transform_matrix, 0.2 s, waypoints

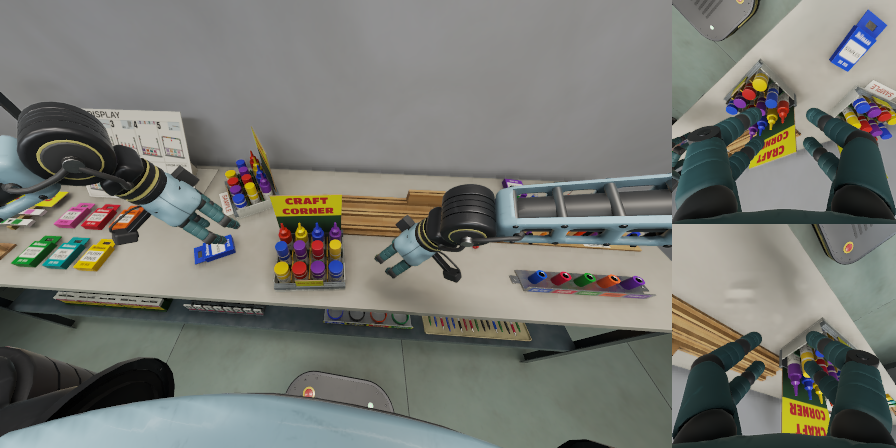R 406 -78 153, 22 27 -94, -78 63 0, 45, tips 18 -31 131, 19 31 131, -19 31 131, -19 -30 131. L 363 281 256, 29 -21 -93, 54 84 -2, 45, tips 18 31 131, 19 -31 131, -19 -31 131, -19 31 131. Base. Camera 127 13 597, 62 9 -78, 15 -99 0
right matrix: -0.588 -0.777 0.224 0.406 -0.728 0.629 0.273 -0.078 -0.353 -0.002 -0.936 0.153; gripper: 0.045; thumb: 0.018 -0.031 0.131; index: 0.019 0.031 0.131; middle: -0.019 0.031 0.131; ring: -0.019 -0.030 0.131
left matrix: -0.792 0.535 0.292 0.363 0.493 0.844 -0.210 0.281 -0.359 -0.022 -0.933 0.256; gripper: 0.045; thumb: 0.018 0.031 0.131; index: 0.019 -0.031 0.131; middle: -0.019 -0.031 0.131; ring: -0.019 0.031 0.131
base: 0.000 0.000 0.000

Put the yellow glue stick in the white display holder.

right matrix: -0.590 -0.778 0.218 0.387 -0.730 0.629 0.267 -0.152 -0.345 -0.002 -0.939 0.163; ring: -0.019 -0.031 0.131
left matrix: -0.793 0.535 0.292 0.364 0.494 0.845 -0.206 0.280 -0.357 -0.019 -0.934 0.256; middle: -0.019 -0.030 0.131; ring: -0.019 0.030 0.131
